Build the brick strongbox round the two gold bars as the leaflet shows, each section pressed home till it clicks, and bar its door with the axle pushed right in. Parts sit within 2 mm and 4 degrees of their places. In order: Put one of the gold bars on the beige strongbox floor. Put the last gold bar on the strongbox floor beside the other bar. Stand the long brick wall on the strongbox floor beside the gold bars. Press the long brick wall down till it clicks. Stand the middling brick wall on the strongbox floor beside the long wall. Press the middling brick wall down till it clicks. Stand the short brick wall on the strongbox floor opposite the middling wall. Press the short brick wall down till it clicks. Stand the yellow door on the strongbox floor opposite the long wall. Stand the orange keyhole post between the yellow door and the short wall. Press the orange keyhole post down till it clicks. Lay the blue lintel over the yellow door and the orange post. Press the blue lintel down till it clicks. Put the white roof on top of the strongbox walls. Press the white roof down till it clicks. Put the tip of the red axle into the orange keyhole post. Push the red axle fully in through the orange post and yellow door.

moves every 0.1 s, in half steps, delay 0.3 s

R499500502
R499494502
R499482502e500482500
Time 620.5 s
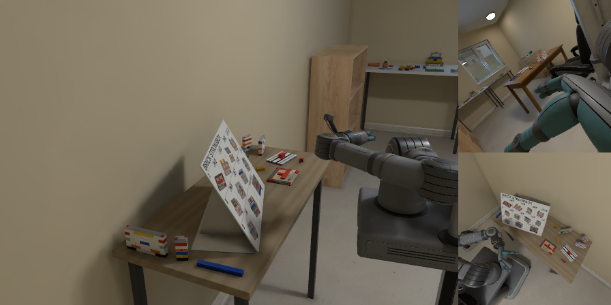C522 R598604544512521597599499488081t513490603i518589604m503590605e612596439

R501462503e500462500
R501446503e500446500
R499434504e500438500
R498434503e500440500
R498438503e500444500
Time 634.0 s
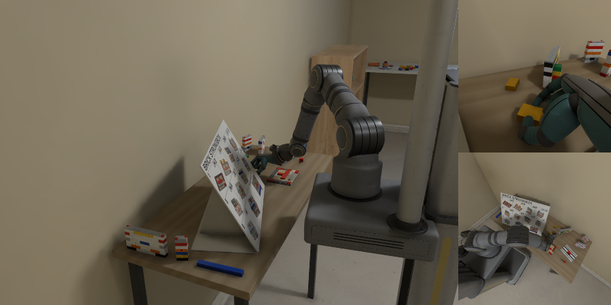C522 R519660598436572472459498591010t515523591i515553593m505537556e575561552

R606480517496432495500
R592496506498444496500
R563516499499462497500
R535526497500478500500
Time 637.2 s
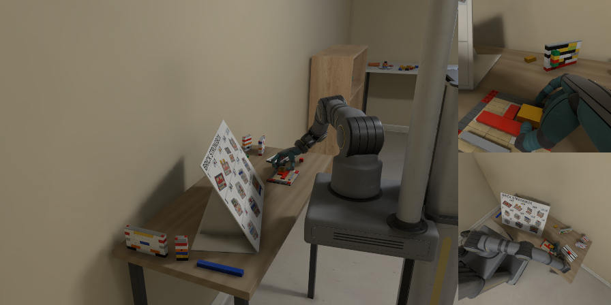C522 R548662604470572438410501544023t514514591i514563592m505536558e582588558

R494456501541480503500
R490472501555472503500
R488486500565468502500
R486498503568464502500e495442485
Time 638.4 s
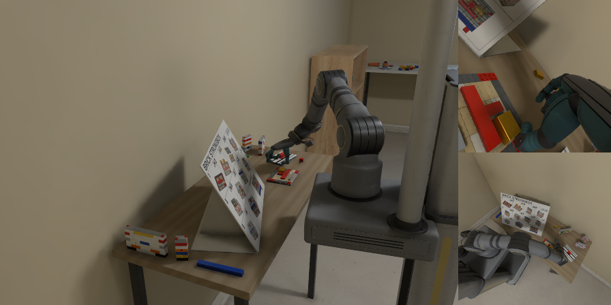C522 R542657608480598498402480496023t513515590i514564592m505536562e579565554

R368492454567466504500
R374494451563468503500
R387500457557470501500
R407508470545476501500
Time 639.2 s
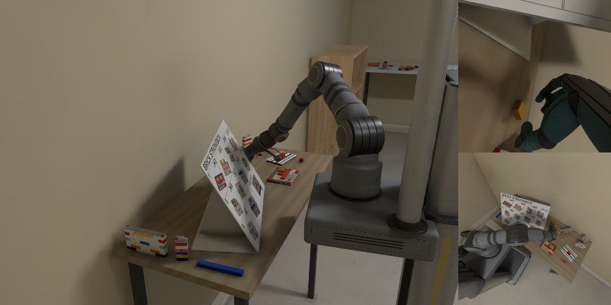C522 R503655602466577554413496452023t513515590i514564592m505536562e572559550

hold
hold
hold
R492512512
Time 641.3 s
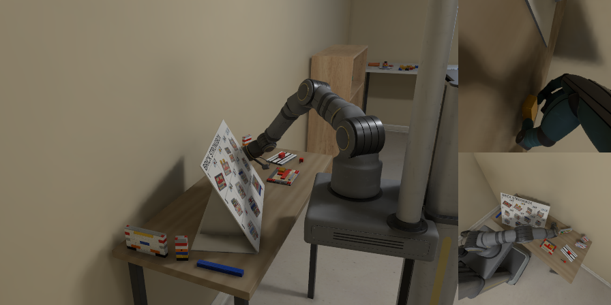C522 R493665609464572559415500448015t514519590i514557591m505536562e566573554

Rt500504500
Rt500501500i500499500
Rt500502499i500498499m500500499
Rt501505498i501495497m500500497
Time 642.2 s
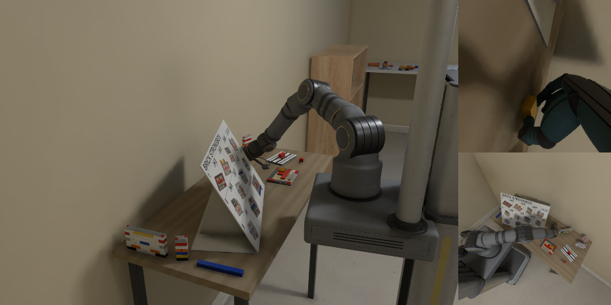C522 R494665609464572559415500448010t514523590i515553591m505536560e566573554

R620472485499550502500e581428486
R640480480498558499500
R648484475499562497500m500500498
R651484475499568497500
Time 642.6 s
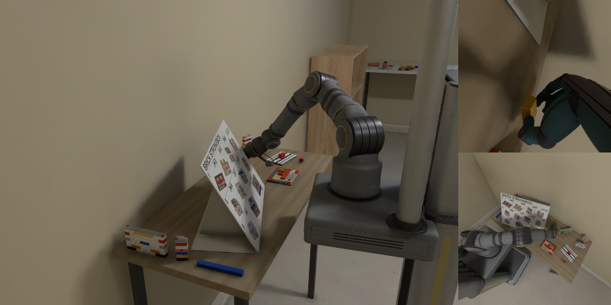C522 R500659609470572563410499457009t514523591i515553592m505537557e573566553

R638482469499572497500
R614478458501576498500m500501499
R585484448501572498500
R558494445501566498500
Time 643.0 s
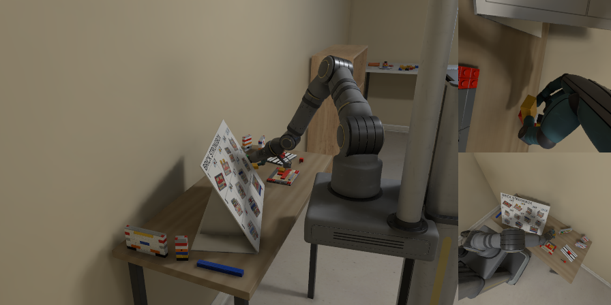C522 R524656605491572569401499488009t514523591i515553592m505537554e580553548

R537510455501552498500
R520526470501534498500
R508530484501518498500
hold
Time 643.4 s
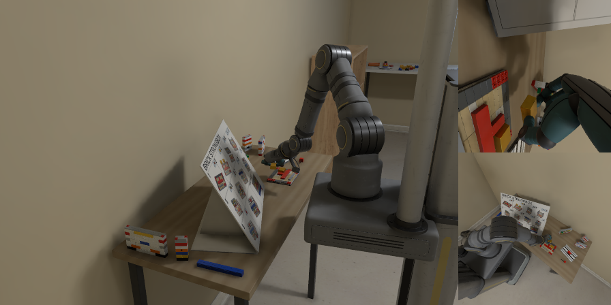C522 R540654597518572566404499528010t514523591i515553592m505537553e575545541

R499510497
hold
hold
hold
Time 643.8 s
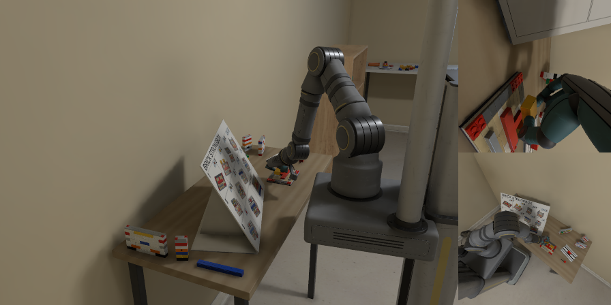C522 R543658593529572563409500542010t514523591i515553592m505537553e570547542

R497506501
R497514501497500501500
R497518501
R497518501497498501500e506516513
R497514501
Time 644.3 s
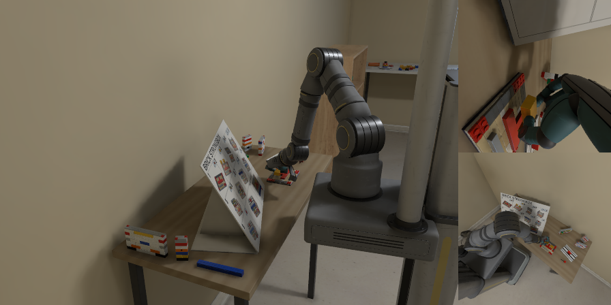C522 R543658593529572563409500542010t514523591i515553592m505537553e570547542

R498512499
hold
hold
hold
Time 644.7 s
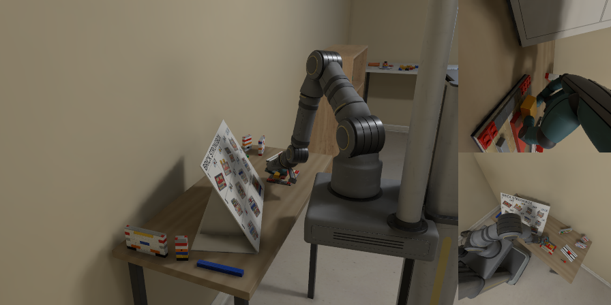C522 R543662593529573562409500542010t514523591i515553592m505537553e570549544

Rt501505498i501493497
Rt500502499i500498499
Rt500499500i500501500
Rt500498500
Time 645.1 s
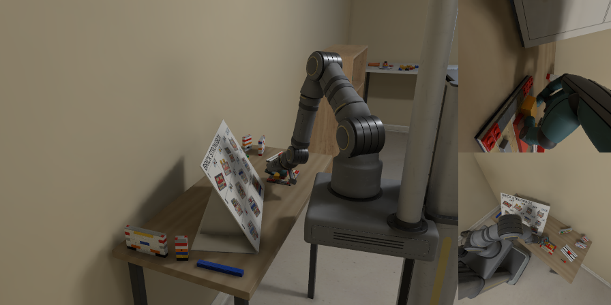C522 R543662593528573562409500541010t513523590i515554592m505537553e570550544

Rt500497500i500502500
Rt500497501i500502500
Rt500494501i499506499m500500501
Rt501494501m500499505
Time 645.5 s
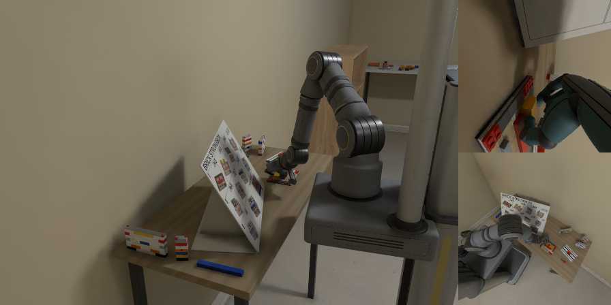C522 R543662593528573562409500541011t513523590i514555592m505537553e570550544

Rt502494500m500499506
Ri500501500m500499506
R499498502m500500504
R500480500t502498501m500500503
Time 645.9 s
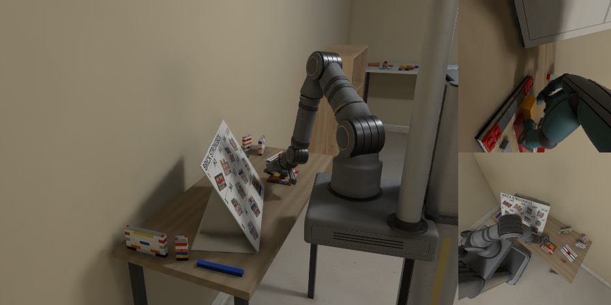C522 R543662593528573562409500541018t512518590i514560591m505537555e570550544

R500462500t502498501
R498462499t501501500
Rt500503500
hold
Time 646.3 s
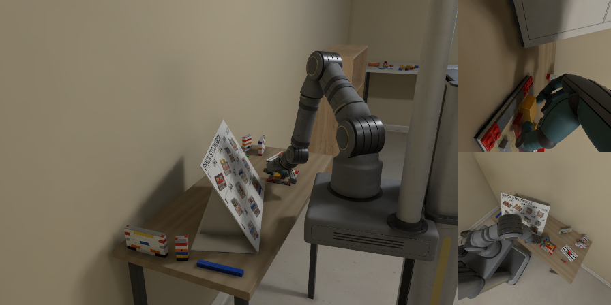C522 R543662593528573562409500541021t514515590i514561591m505536561e570549544

hold
hold
hold
Rt500499503i499503505
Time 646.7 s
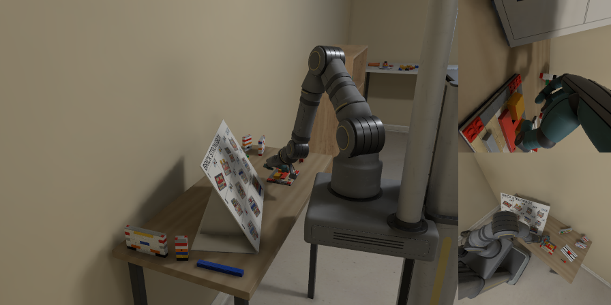C522 R543657593528573562409500541020t514517591i514561591m505536562e571545541

Rt500492510i498511511
Rt500481513i499521512
Rt499475509i500523507
Rt500481504
Rt499490500i501507499
Rt499496499
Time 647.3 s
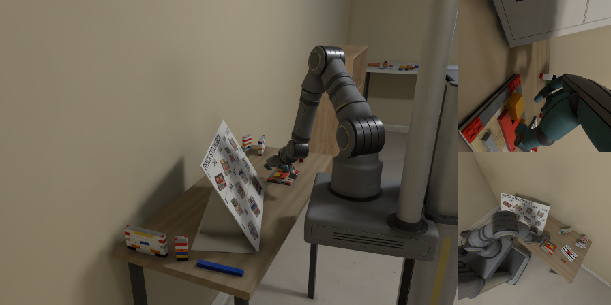C522 R543657593528573562409500541040t514505603i512578604m505536562e571545541

hold
R497496501t499503501i500497501
R487476501498504503500t500509501i500492501
R473448504496508509500t500512501i500488501
R452418504495512516500t500512500i500490500
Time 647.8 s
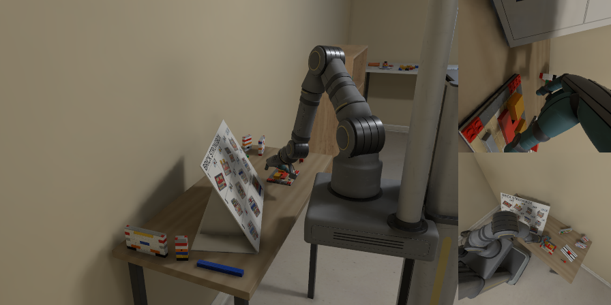C522 R543657593528573562409500541060t513490603i513588604m505536562e571545541

R430394504491516521500t500510500i500494499
R416380504491520525500t500511500i500493499
R407374503489522528500t500513500i500490500
R405374502489524531500i500489500
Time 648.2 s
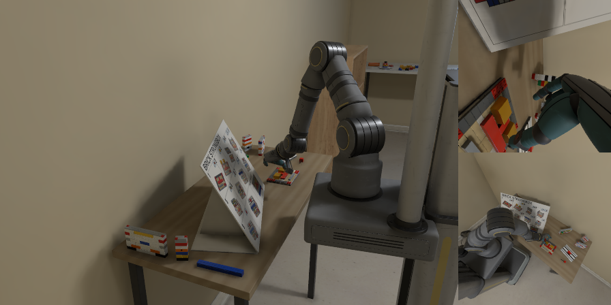C522 R539651593527575560410497544042t513502605i513575606m505536562e571541536

R402374503489524531500t500502500i500497500
R400378499489524531500t500498500i500499500e496476440
R399378493487522530500t500498500i500498500
R398380488487522530500t500505499i500492499
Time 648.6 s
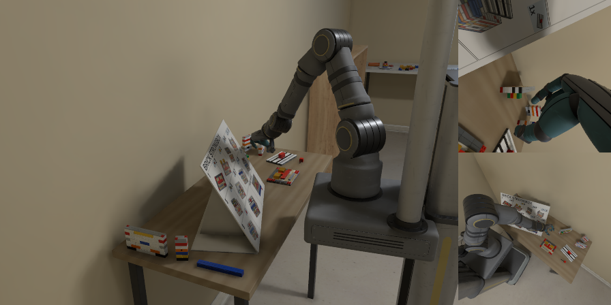C522 R525631594523582553418487555024t513515605i513565606m505536562e570531523

R395380481486522532500t500502500i500498500
R393382470487522530500t500504499i500496499
R392388460489520528500t500501500i500502500
R393398448488520526500
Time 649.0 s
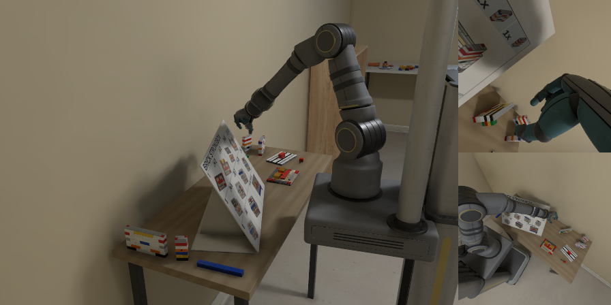C522 R509611593515588545429478567022t513515605i513562605m505536562e569528514

R396408436489518524500
R397420420491516521500
R400432405493512517500
R406450388495510511500
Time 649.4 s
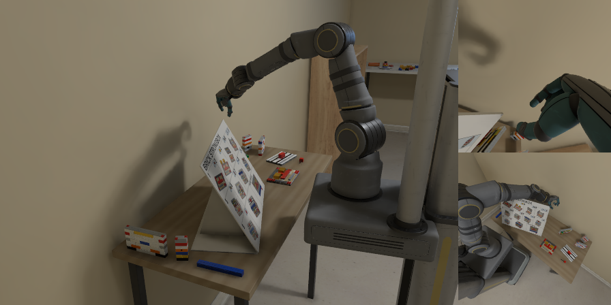C522 R491593587505592538441472576018t513518604i513561605m505536562e567528511

R414468376497506508500
R422488367497506508500
R431504361496506509500
R439522359496510514500
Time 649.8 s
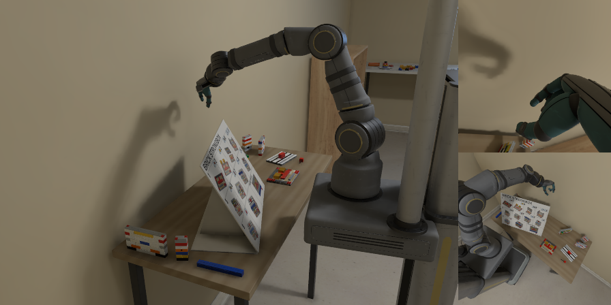C522 R473580570498594534451470582019t513518604i513561605m505536562e561529509

R447536359493514517500
R453550361492518523500
R460560364490522527500
R465570367486524532500
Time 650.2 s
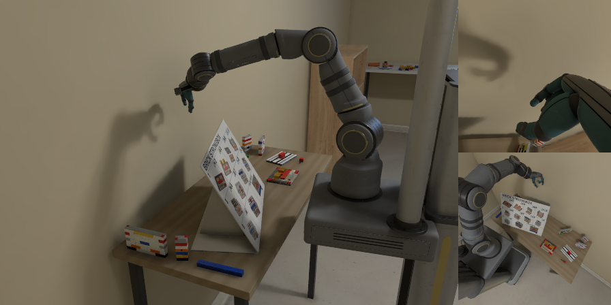C522 R462581551495595532455469584019t513518604i513561605m505536562e556531506

R472578371486528536500
R477586375484530539500
R480594377484534542500
R484600379483536544500
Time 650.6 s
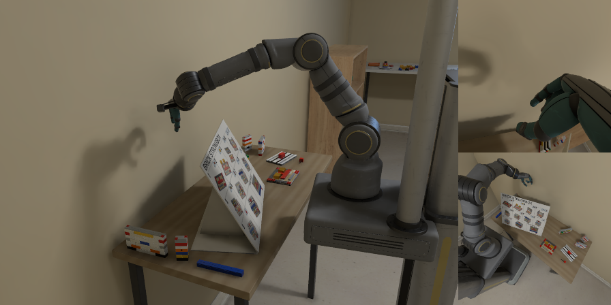C522 R455590528485595528470468590019t513518604i513561605m505536562e548534501

R487606381481536547500
R492608385481538550500
R493610390481538550500
R493612395483538548500
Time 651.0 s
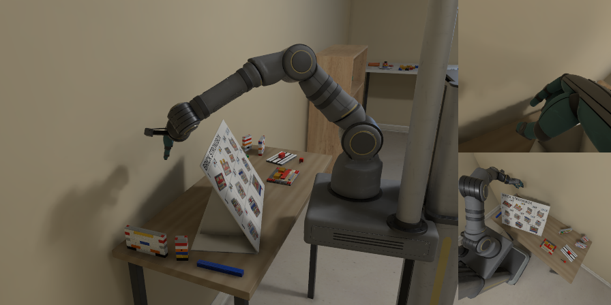C522 R451604507468592524493472596019t513518604i513561605m505536562e539541495

R492614404482534546500
R490606417484530539500
R488596435486524532500
R486578455490518522500
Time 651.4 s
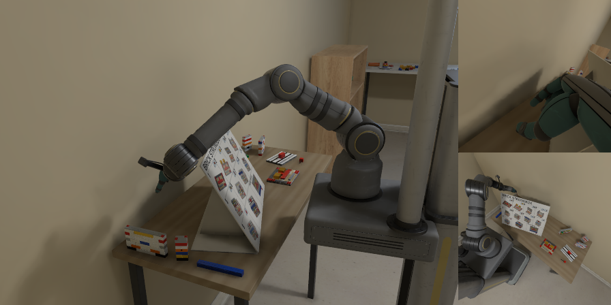C522 R449622488449583524520484597019t513518604i513561605m505536562e530553486

R487560477495512516500
R491536489
hold
hold
